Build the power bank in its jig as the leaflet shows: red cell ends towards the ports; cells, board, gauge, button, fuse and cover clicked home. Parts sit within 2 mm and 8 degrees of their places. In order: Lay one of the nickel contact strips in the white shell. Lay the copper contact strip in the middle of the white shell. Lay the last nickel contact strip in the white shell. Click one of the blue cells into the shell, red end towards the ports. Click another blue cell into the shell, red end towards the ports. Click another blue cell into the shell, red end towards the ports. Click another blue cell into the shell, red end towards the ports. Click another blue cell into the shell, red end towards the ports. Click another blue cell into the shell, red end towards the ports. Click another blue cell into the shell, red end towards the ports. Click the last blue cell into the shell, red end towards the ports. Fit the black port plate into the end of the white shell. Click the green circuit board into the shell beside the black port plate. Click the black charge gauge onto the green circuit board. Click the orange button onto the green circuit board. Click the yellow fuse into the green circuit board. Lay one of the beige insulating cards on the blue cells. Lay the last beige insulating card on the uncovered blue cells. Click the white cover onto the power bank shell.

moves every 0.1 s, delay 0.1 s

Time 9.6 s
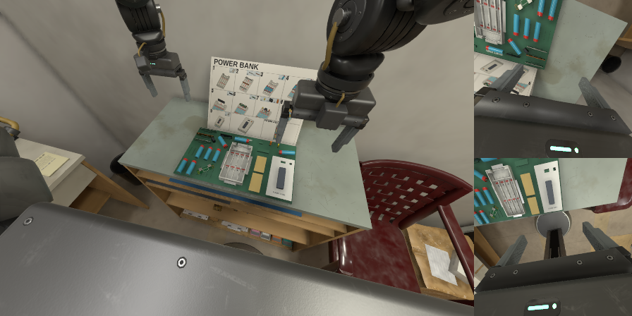C555 R539568308500600500598500478110e586470270 L446580370500600500402500522110e405499325

hold
B498500495
B493500481
R501500499 B486500463
L503498498 B480501447
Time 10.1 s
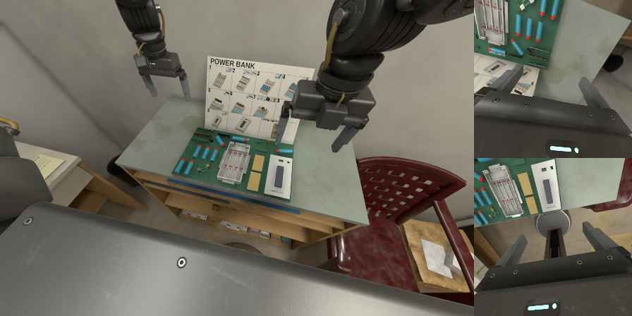C555 R539568308500600500598500478110e587470269 L446580370500600500402500522110e405499323

R503499496 B476501438
B475501435
B475501437
B479501445
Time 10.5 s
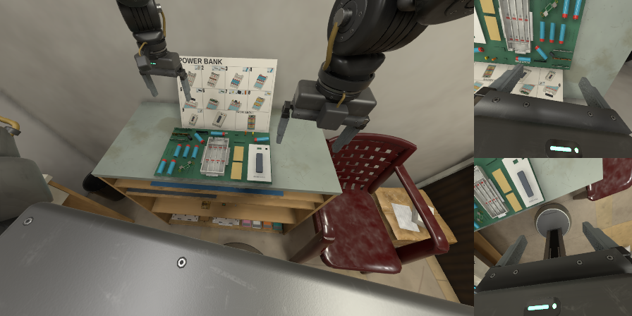C555 R539568308500600500598500478110e586471270 L446579370500600500402500522110e405499325

B485501461
B492500480
hold
R498500503 L497502502
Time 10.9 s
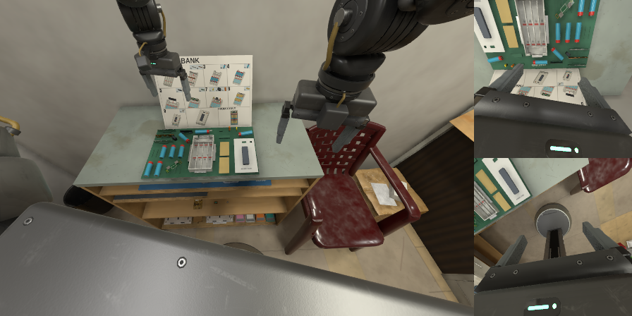C555 R539568308500600500598500478110e586471270 L446579370500600500402500522110e405499325

R498500502
L499500499
hold
hold
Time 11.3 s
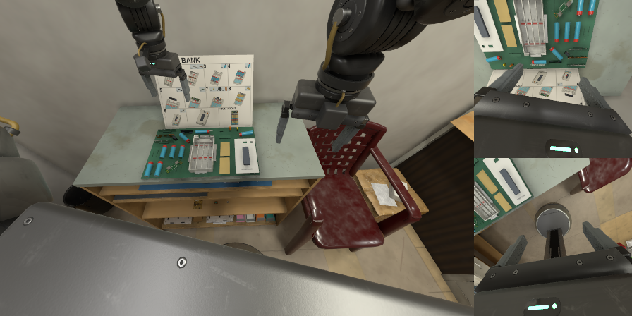C555 R539568308500600500598500478110e586470269 L446580370500600500402500522110e405500324

hold
hold
hold
hold
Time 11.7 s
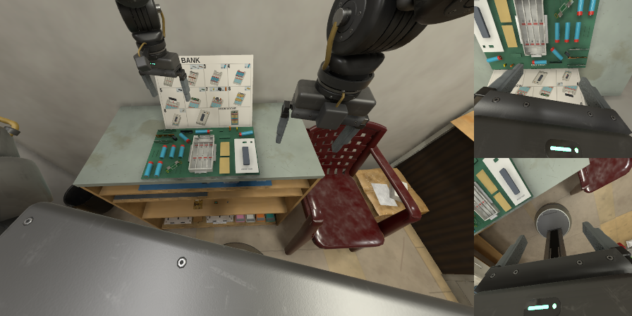C555 R539568308500600500598500478110e586470269 L446580370500600500402500522110e405500324

R501500499 L500500499500501500460
R505500495 L497506499500505500460
R509500491 L493513499500510500460
R514500485 L487522499500517500460
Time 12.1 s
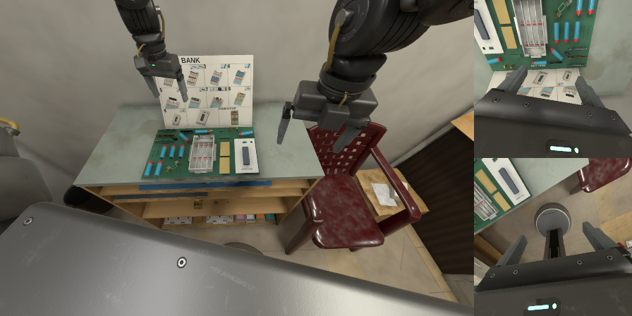C555 R541568306500600500598500478110e588470268 L445582370500600500404500528080e403501325

R518500481e524502489 L483528499500523500460
R521500478e529505490 L479537498500530500460
R521500478e528505489 L476543498500535500460
R518500482 L473547498500538500472e476531504
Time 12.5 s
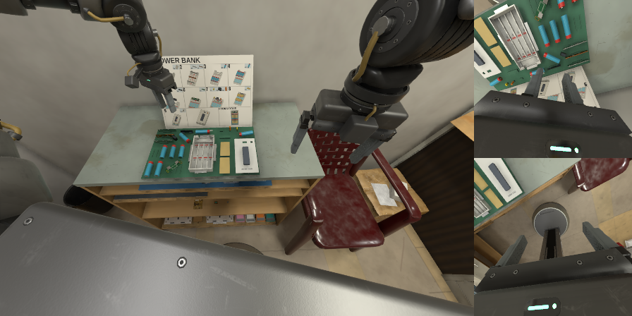C555 R547568299500600500598500478110e595471265 L438593369500600500417500556031e399505326

R513500487 L472548498500539500500e473539504
R506500493 L472548498501539500500e473542503
L472547499501538500500e477538501
L476541499500534500500e482530499
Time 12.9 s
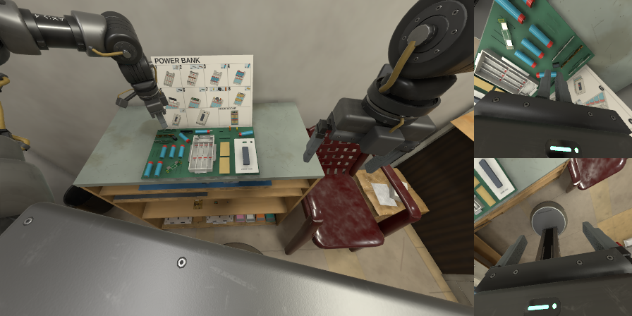C555 R551568295500600500598500478110e602472261 L427614369500600500463500593010e388522327

L480535499500529500500e486527499
L486525499500522500500e488522498
R501499499 L490518499501515500500e492514498
L494510499501508500500
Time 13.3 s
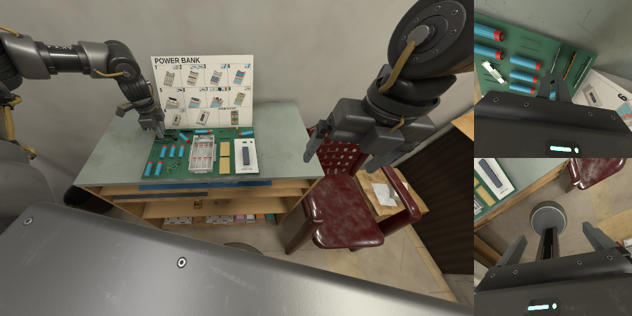C555 R551568295500600500598500478110e602472261 L420625369500600500494500600010e383531327

hold
L500500500500501500500
hold
hold
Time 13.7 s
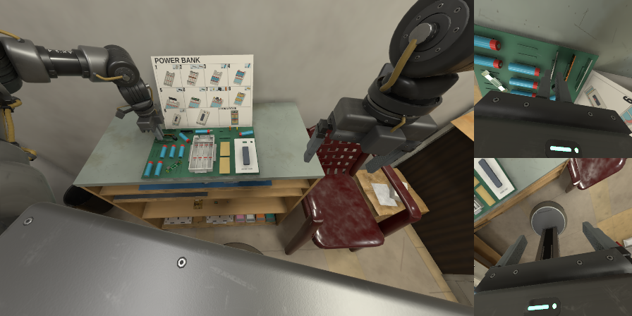C555 R551568295500600500598500478110e602472261 L419626368500600500497500600010e383531327

hold
hold
L500504499
L501509499e500508502
L501513499e500513503
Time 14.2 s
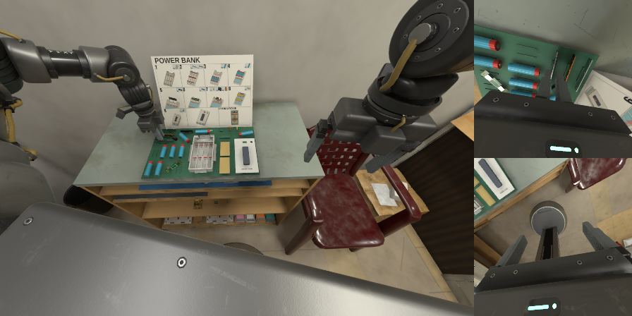C555 R551568295500600500598500478110e602472261 L419628368500600500497500600010e383532327

L500512500e499513502
L500508500e499509501
hold
hold
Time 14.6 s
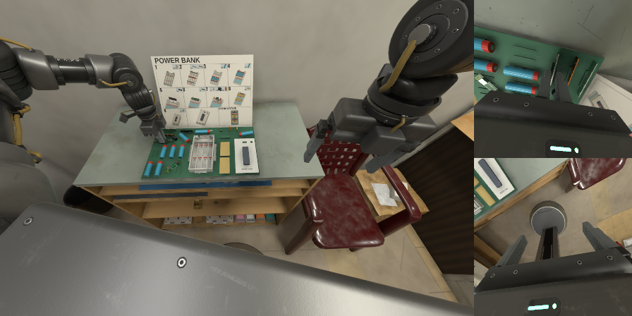C555 R551568295500600500598500478110e602472261 L420631368500600500497500600010e383536327

hold
hold
L499500500500500500490
hold
hold
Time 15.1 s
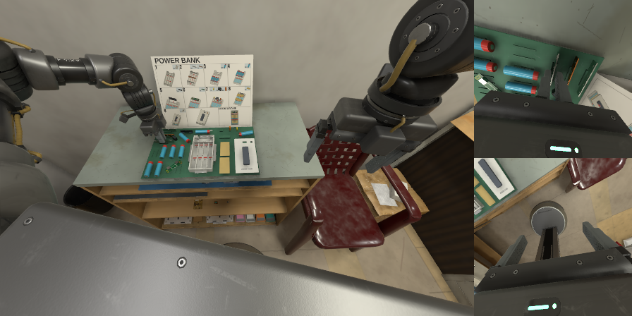C555 R551568295500600500598500478110e602472261 L419631368500600500497500600008e382536327

hold
L501498500
L501492500
L502485499
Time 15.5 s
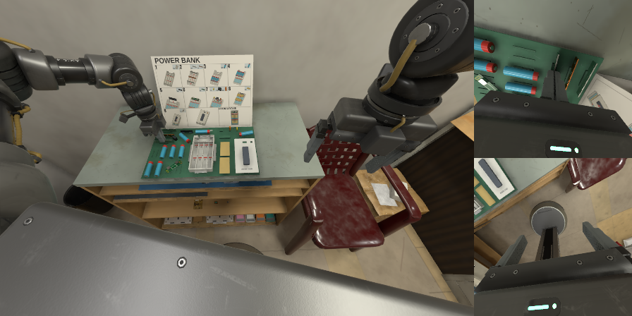C555 R551568295500600500598500478110e602472261 L419631368500600500497500600001e382536327

L506480495
L512480490
L520481483
L529483478
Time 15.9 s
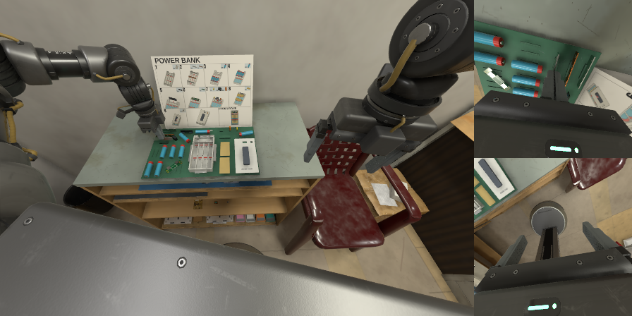C555 R551568295500600500598500478110e602472261 L422625367500600500497500600001e382533326

L538490471
L544499466e518494511
L547505462e524496515
L548506461e528497517
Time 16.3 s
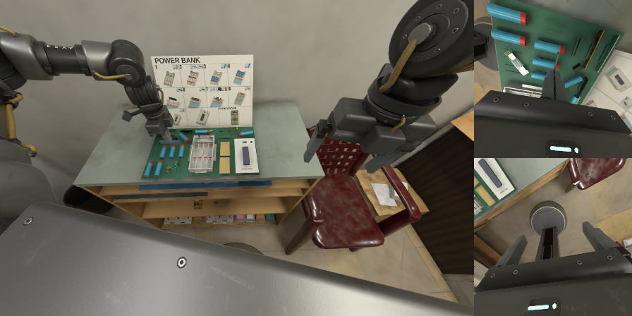C555 R551568295500600500598500478110e602472261 L437621354500600501497499600001e388529330

L548506462
L547506462
R500500500 L543506466
L536505471
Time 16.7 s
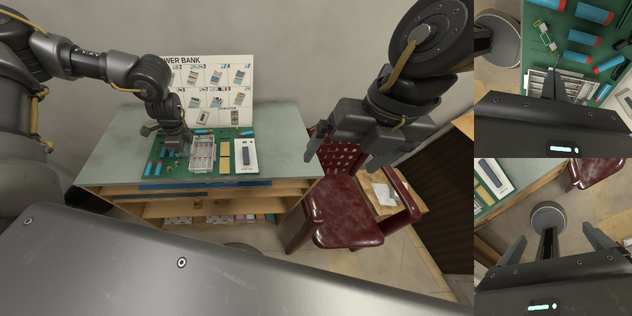C555 R551568295500600500598500478110e602472261 L456623339500600501497499600001e403529337

L527504479
L519502485
L510501491
hold
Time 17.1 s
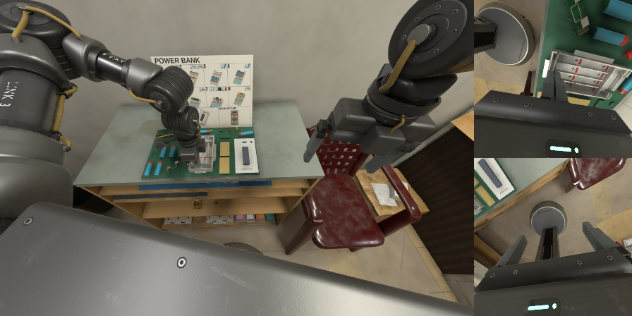C555 R551568295500600500598500478110e602472261 L465625331500600500497500600001e412530341

hold
L500500500
hold
hold
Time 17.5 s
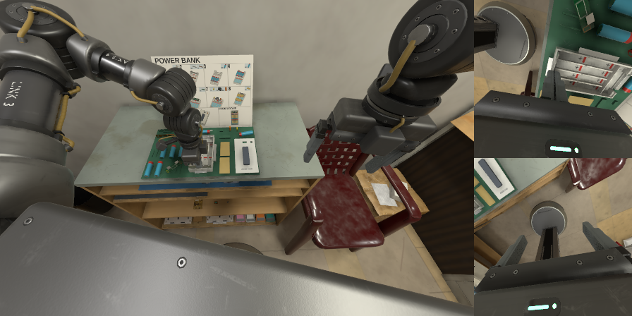C555 R551568295500600500598500478110e602472261 L466625331500600500497500600001e412530341

hold
L500500501500499501500
L499501502500499502500
L499502502500500503500e507496502
L499502501
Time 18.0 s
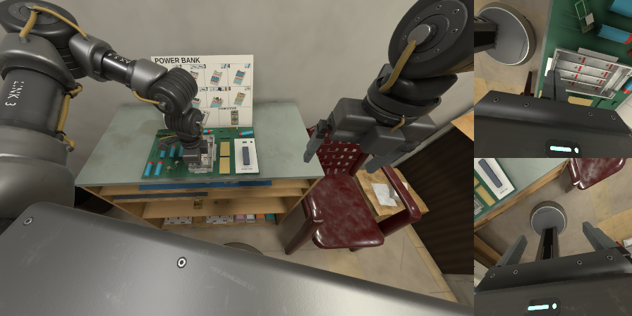C555 R551568295500600500598500478110e602472261 L466625331498600500496500600001e413530341

L500502500
L501501499
L501501500500500499500
L501501500500500498500
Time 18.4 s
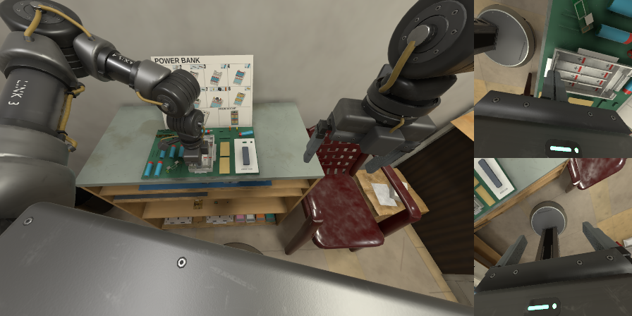C555 R551568295500600500598500478110e602472261 L466626331497600500497500600001e414530341

L500502500500500497500
L500504499
L500506498
L500499500
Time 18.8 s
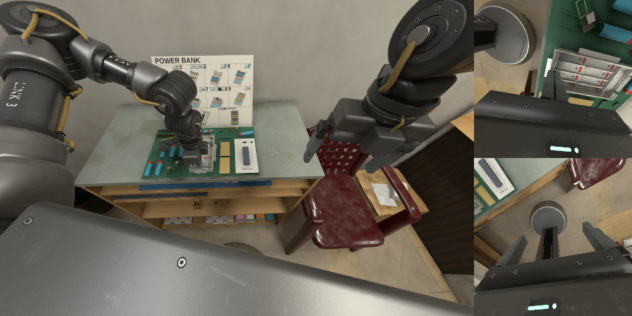C555 R551568295500600500598500478110e602472261 L466627331500600500497500600001e412532341

hold
hold
L500499499
hold
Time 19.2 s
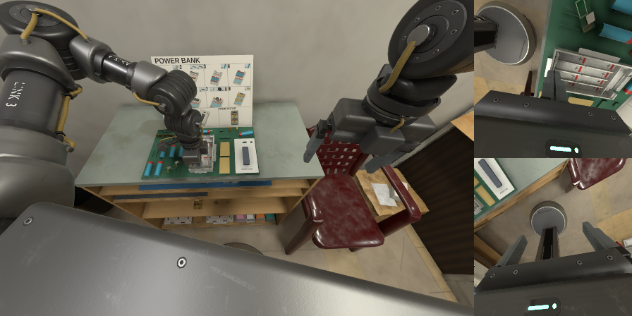C555 R551568295500600500598500478110e602472261 L466626331500600500497500600001e412531341

hold
L500498499
L500497499
hold
hold
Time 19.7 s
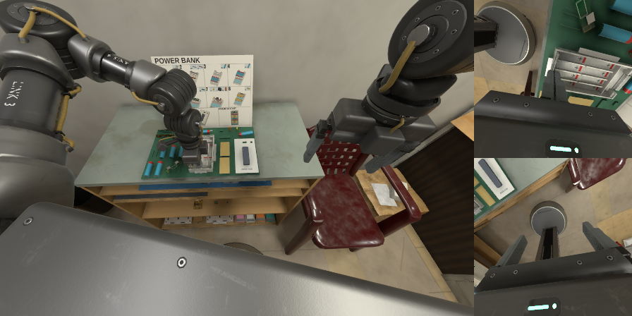C555 R551568295500600500598500478110e602472261 L466625331500600500497500600001e412530341

hold
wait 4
L500500500500499501500
L499501500500499503500
hold
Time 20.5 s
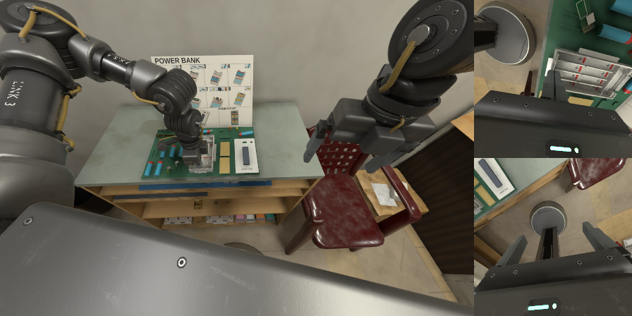C555 R551568295500600500598500478110e602472261 L466625331498600500496500600001e413530341

L501501500
hold
L500501500500500498500
L500502499500500497500
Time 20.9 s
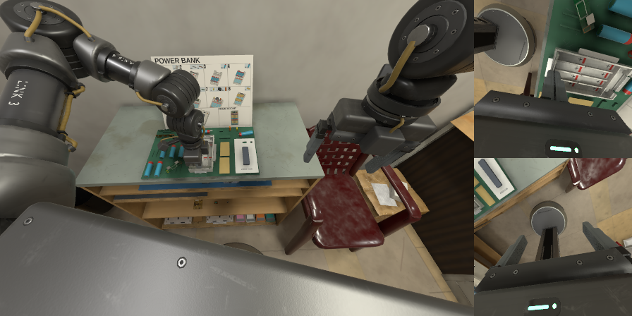C555 R551568295500600500598500478110e602472261 L466626331498600500496500600001e414530341

L499504499
L499505499
L500506499
L501505499
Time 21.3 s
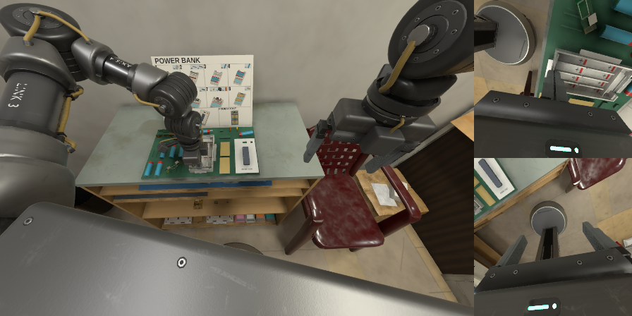C555 R551568295500600500598500478110e602472261 L466628331500600500496500600001e412532341

L500505499
L499504499
L499503499
L500501499
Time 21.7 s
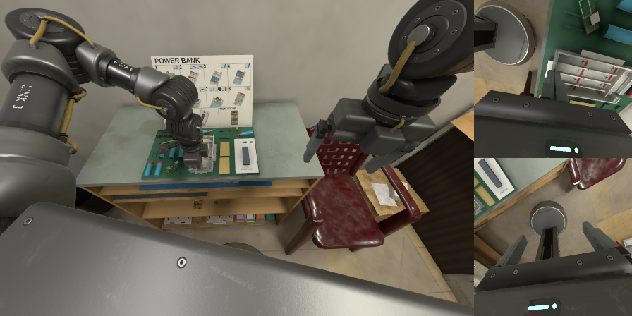C555 R551568295500600500598500478110e602472261 L466629331500600500496500600001e412533341

hold
hold
L501500499500500500510
L500500499500500500506
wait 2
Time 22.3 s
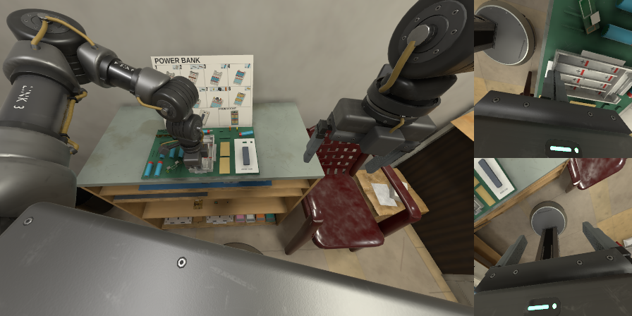C555 R551568295500600500598500478110e602472261 L466629331500600500496500600005e412534341

L499497501
L497494504
L491491509
L484490515
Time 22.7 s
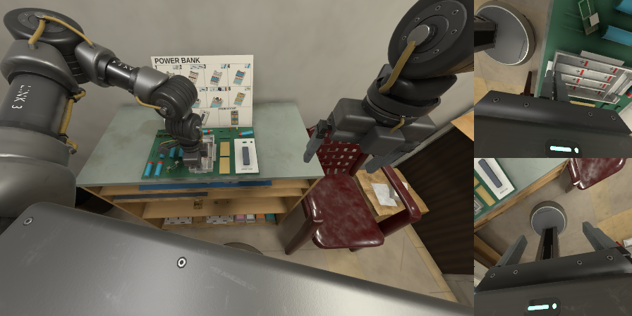C555 R551568295500600500598500478110e602472261 L465628332500600500496500600004e410532341

L477491522
L470491529
L463494535e466496484
L459498539e467499484
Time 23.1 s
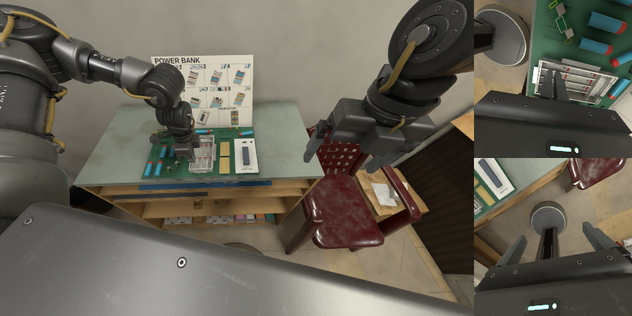C555 R551568295500600500598500478110e602472261 L455624341500600500496500600004e398531336

L457501542e470502485
L456502542e477506488
L456503542e482504490
L456503542
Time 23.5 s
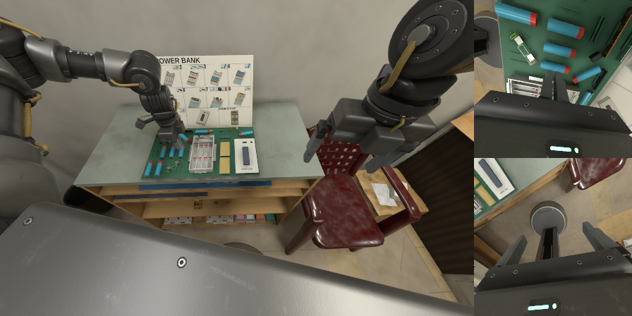C555 R551568295500600500598500478110e602472261 L438625357500600499496501600004e388532331

L459502540
L465502534
L472502527
L479501520
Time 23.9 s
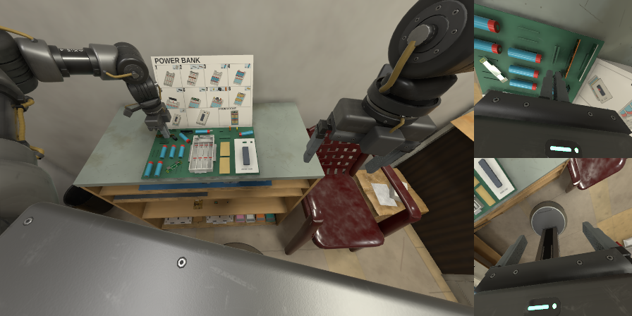C555 R551568295500600500598500478110e602472261 L423626372500600499496501600004e386534329

L487500513
hold
L499500502
hold
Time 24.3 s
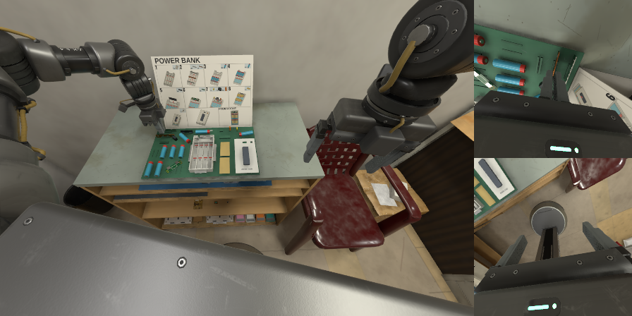C555 R551568295500600500598500478110e602472261 L419626376500600500496500600004e386534330

hold
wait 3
L500503500500500500506
L501506500
L501511501500501500500
